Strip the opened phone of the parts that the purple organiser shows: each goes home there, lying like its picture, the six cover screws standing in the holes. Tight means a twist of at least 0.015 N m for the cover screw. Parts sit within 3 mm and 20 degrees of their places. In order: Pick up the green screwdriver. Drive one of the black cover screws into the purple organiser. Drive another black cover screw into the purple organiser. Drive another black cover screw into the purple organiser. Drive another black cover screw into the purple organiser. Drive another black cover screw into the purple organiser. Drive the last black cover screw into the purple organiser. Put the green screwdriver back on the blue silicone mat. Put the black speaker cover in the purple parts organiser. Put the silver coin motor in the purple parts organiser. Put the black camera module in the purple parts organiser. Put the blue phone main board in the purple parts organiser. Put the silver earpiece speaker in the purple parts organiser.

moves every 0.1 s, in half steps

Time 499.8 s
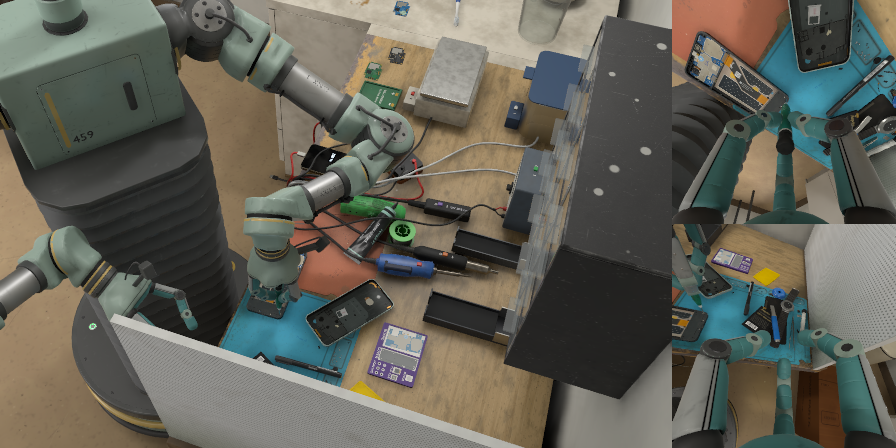C555 R438782389578550463450515415036t500474646i523513647m478512646e354729357 L477794418500600500572500430006t500514646i509495646m492497646e523745470

L502502501500646500500
L502502501500646500500
L502502501500636500500
L500502500500598500500e485530505
hold
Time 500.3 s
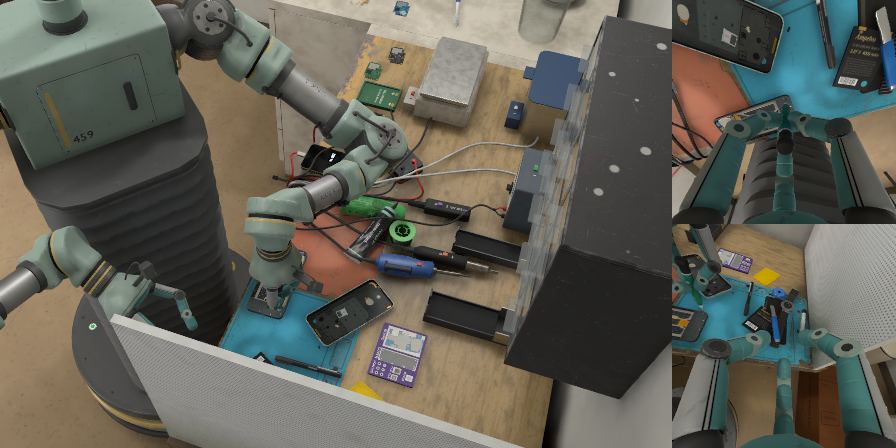C555 R438782389578550463450515415036t500474646i523513647m478512646e354729357 L478794418500600500481500402006t500514646i509495646m492497646e521751471

L499502502500518500500
hold
hold
hold
hold
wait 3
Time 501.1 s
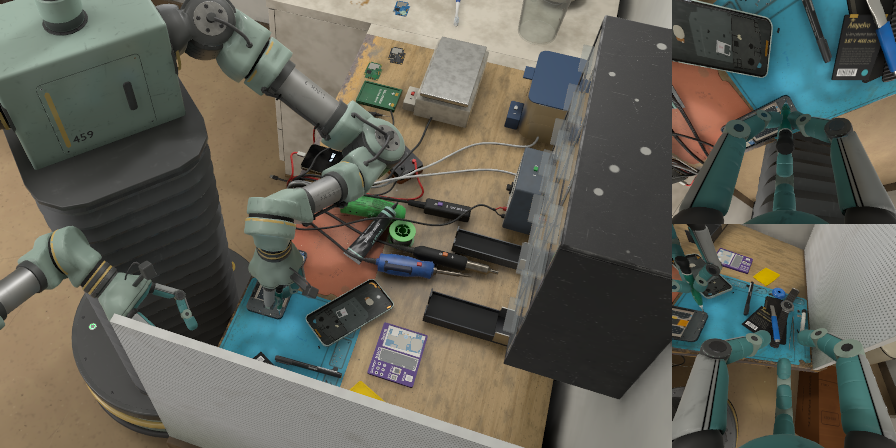C555 R438782389578550463450515415036t500474646i523513647m478512646e354729357 L478794418500600500474500403006t500514646i509495646m492497646e520752471

L496502502500452500500
L495502504500404500500
L495502504500364500500e513474494
L495502504500354500500
L495502504500352500500
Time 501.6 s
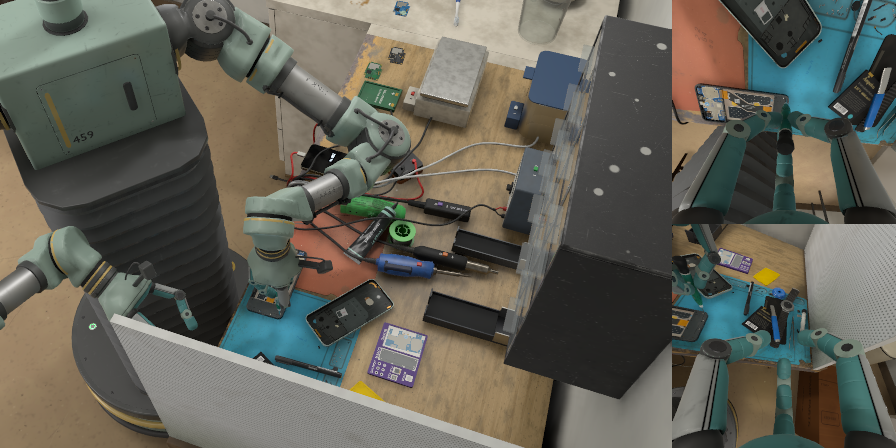C555 R438782389578550463450515415036t500474646i523513647m478512646e354729357 L477794418500600500546500411006t500514646i509495646m492497646e522748471

L493502503500352500500e510474492
L494502501500352500500
L493502500501350503500
L496502499502350501500e507478490
L496502499500350500500
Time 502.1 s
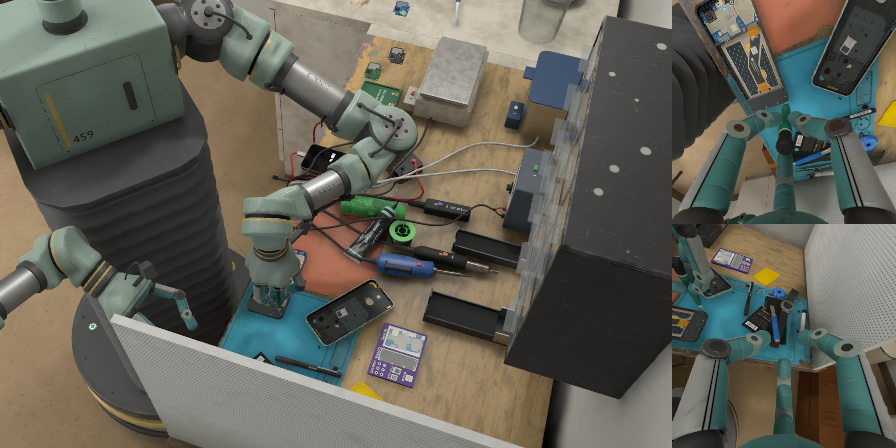C555 R438782389578550463450515415036t500474646i523513647m478512646e354729357 L477794418500600500600500498006t500514646i509495646m492497646e525741469

L497502498500352500500
L497502498500352500500e505480492
L499502497499352502500
L499502497499350502500
L501502498500350500500i470524471m529522472
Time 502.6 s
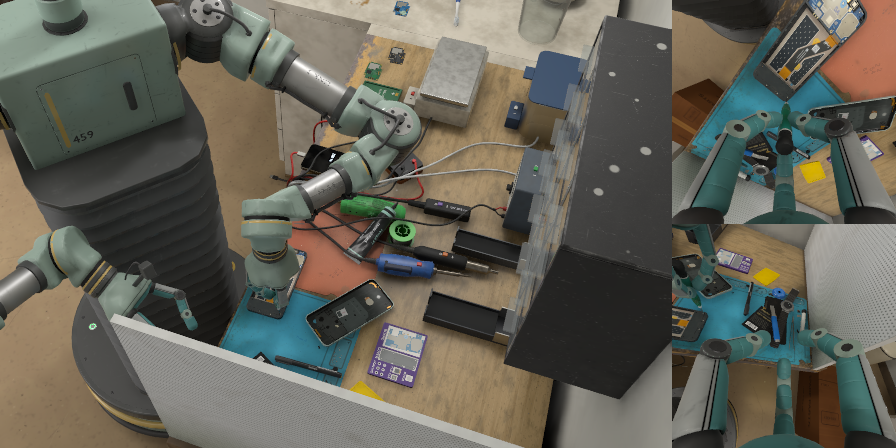C555 R438782389578550463450515415036t500474646i523513647m478512646e354729357 L476794417500600500549500587006t500514646i509495646m492497646e526736467

L501502498500350500500e504482493
L503502499500352500500
L503502499499352502500
L503502502500350500500
L503502502500350500500e506482499
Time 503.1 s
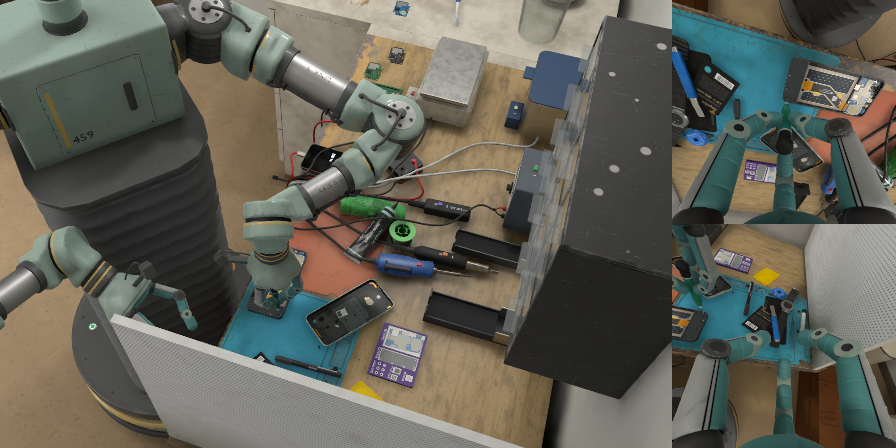C555 R438782389578550463450515415036t500474646i523513647m478512646e354729357 L477794417500600500446500584006t500514646i509495647m492497646e527731465

L502502504500350500500
L502502504500360500500
L502502504500398500500
hold
hold
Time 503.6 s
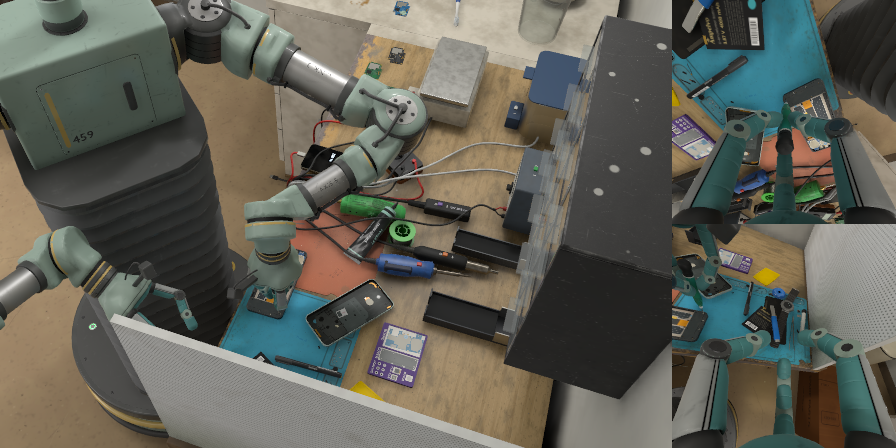C555 R438782389578550463450515415036t500474646i523513647m478512646e354729357 L478794417500600500403500524006t500514646i509495647m492497646e528727465

L499502502500496500500
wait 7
L501500503
L501498503
hold
L499496502
Lt499469479i473523474m527521475
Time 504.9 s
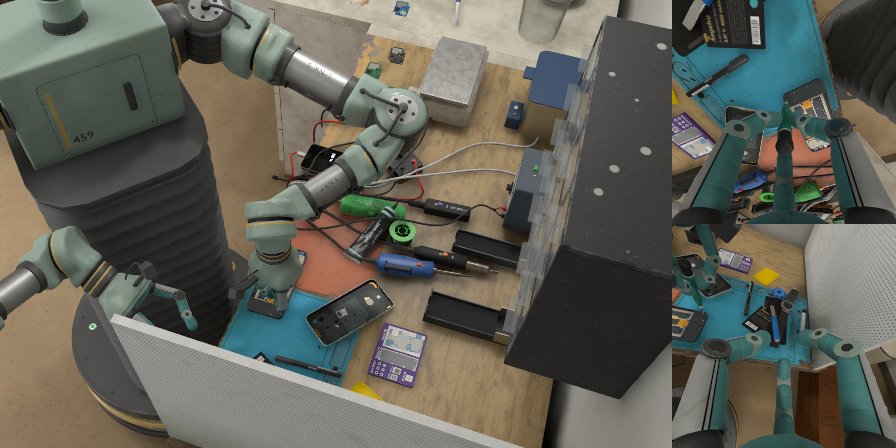C555 R438782389578550463450515415036t500474646i523513647m478512646e354729357 L478794417500600500403500523006t500514646i509495647m492497646e528727465

Lt499471481i476521478m523520479
L496494502t499474484i480519482m519518483
Lt499474484
L499492502t499474484
L499492502t499472482
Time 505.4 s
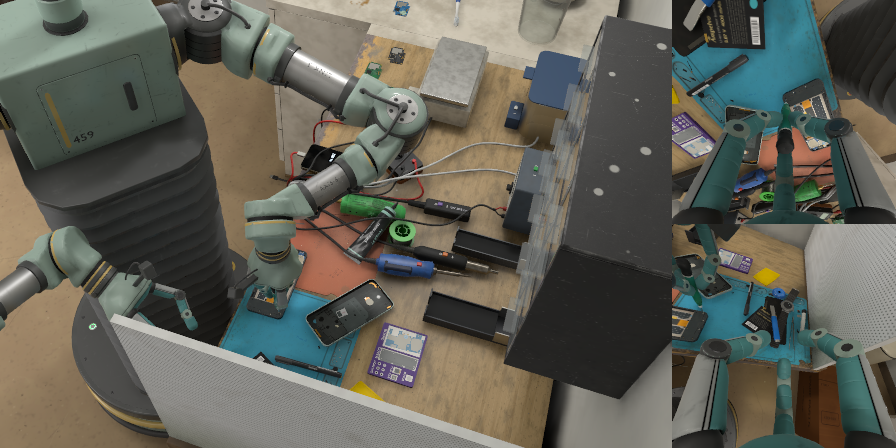C555 R438782389578550463450515415036t500474646i523513647m478512646e354729357 L478794417500600500403500523007t500514646i510495647m492497646e528726465

L499492502
L499492502
L499492502
hold
hold
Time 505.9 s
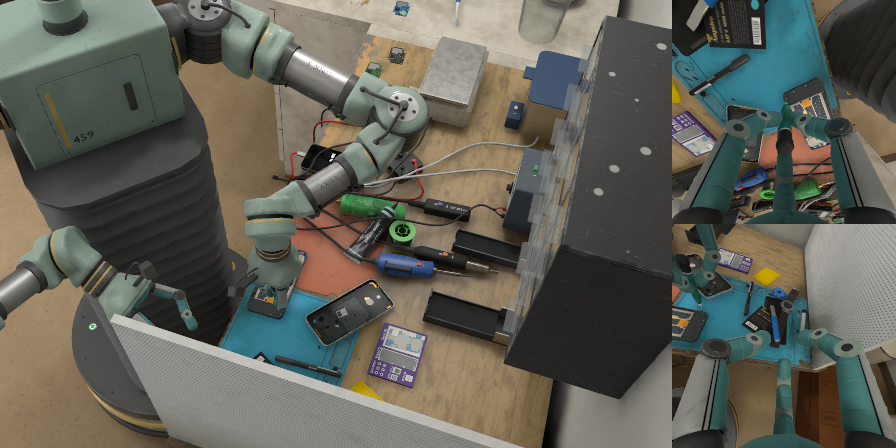C555 R438782389578550463450515415036t500474646i523513647m478512646e354729357 L478792417500600500403500523007t500514646i510495647m492497646e528725465

hold
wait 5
L497500501500546500500e496518499
L496502499500592500500
L494504498500630500500
L496500499500638500500t499470480i476521478m523520479
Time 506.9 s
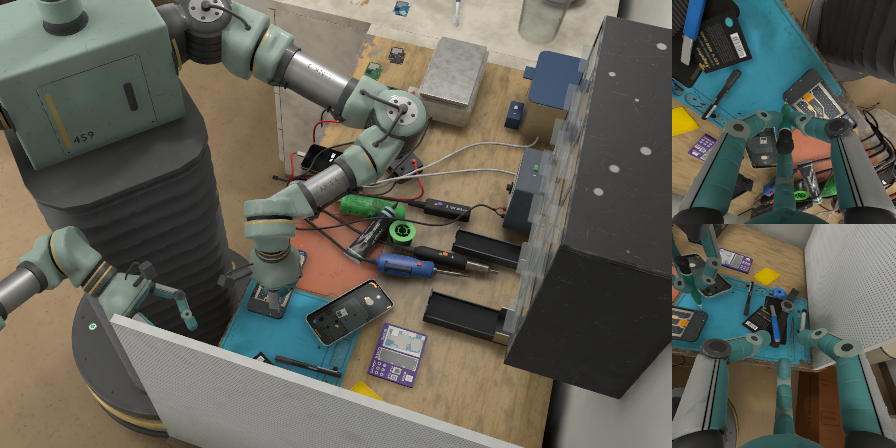C555 R438782389578550463450515415036t500474646i523513647m478512646e354729357 L477793417500600500420500559007t500514646i510495647m492497646e528728465

L494498501500640500500t499468478i472522475m526521476e493528503
L495496504500640500500t499466476i469523471m529522472
L493498503500640500500t499467476
L495498504500640500500t499467476
L495498504500642500500e494528506
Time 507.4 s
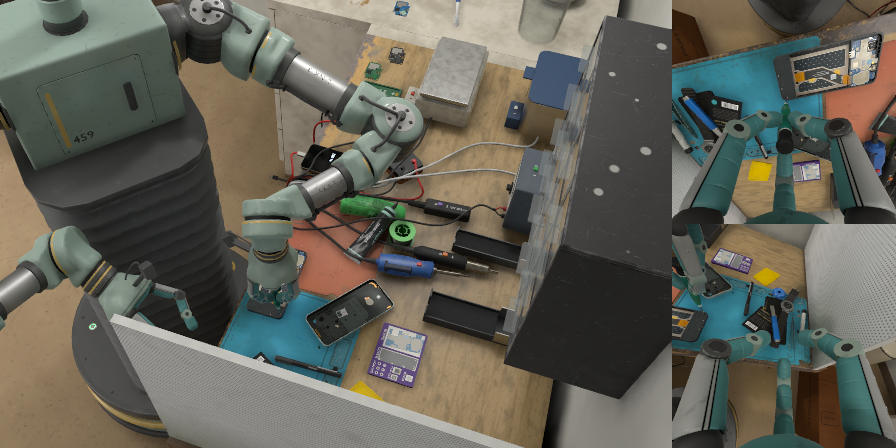C555 R438782389578550463450515415036t500474646i523513647m478512646e354729357 L477793417500600500509500600006t500514646i510495647m492497646e527733466

L497496505500642500500
L497498505500642500500
L498498506500640500500
L498498506500640500500e492530509
L499498504500640500500
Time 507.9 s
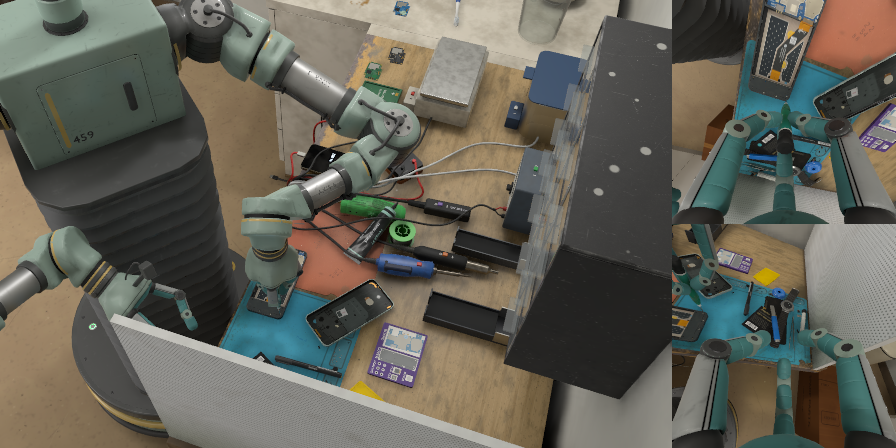C555 R438782389578550463450515415036t500474646i523513647m478512646e354729357 L476793418500600500590500543006t500514646i510495647m492497646e526738467

L501498506500642500500
L501498506500634500500e490530508
L501500503500596500500
L499502502
L499502502
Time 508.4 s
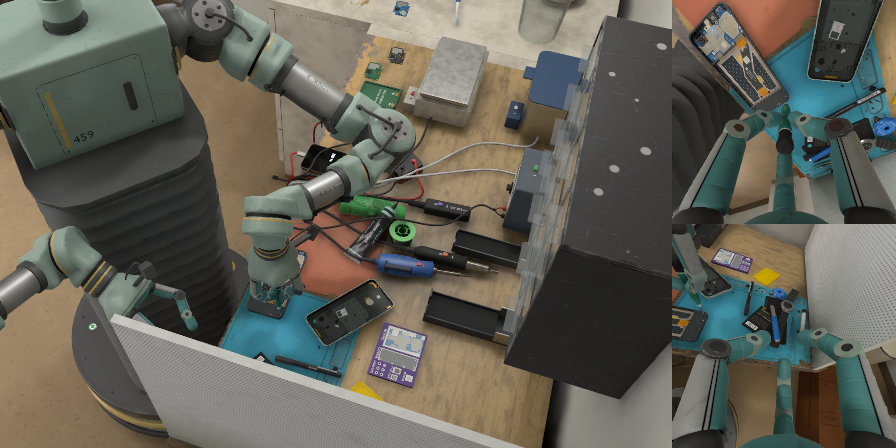C555 R438782389578550463450515415036t500474646i523513647m478512646e354729357 L477793418500600500593500463006t500514646i510495647m492497646e524744469

L499500502498502499500t499471481i475521478m523520479
Lt499474484i480519482m519518483
Lt499474484
hold
Lt499472482
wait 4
L499498502
L499500502
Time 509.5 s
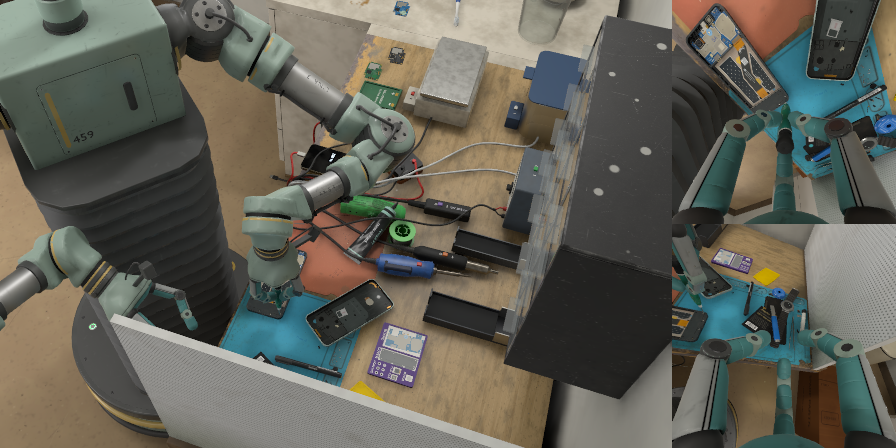C555 R438782389578550463450515415036t500474646i523513647m478512646e354729357 L477794418500600500593500462007t500514646i510495647m492497646e524744469

L499502502
L499502502500492500500
L497502501500454500500
L497502501500408500500t499470481i475520479m523520480
L496502499500374500500t499468478i472522475m526521476e507478490
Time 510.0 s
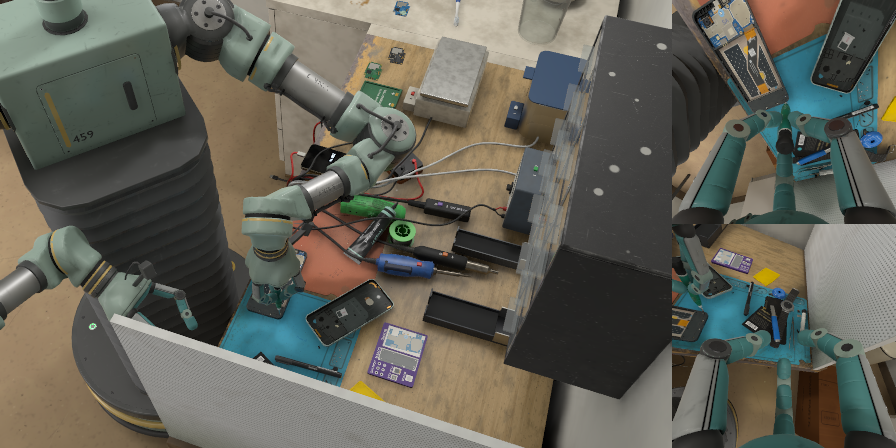C555 R438782389578550463450515415036t500474646i523513647m478512646e354729357 L477794418500600500600500492006t500514646i510495647m492497646e524743469

L497502498500360500500t499466476i469523471m529523472
L497502498500356500500t499467476e504484491
L498500499500362500500
L498500499500400500500
L500498500
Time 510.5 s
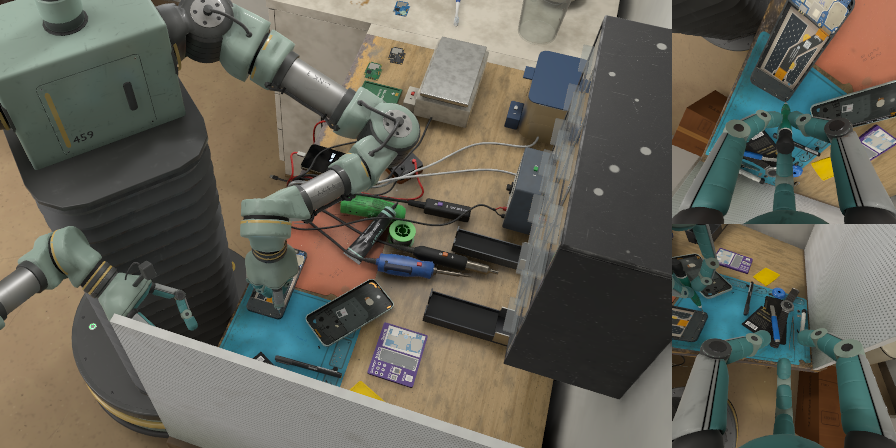C555 R438782389578550463450515415036t500474646i523513647m478512646e354729357 L476794417501600500567500574006t500514646i510495647m492497646e526738467

hold
hold
Lt499471481i475521478m523520479
Lt499474484i479519482m519518483
hold
hold
Lt499472482
hold
hold
Lt499473483
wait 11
L497496501
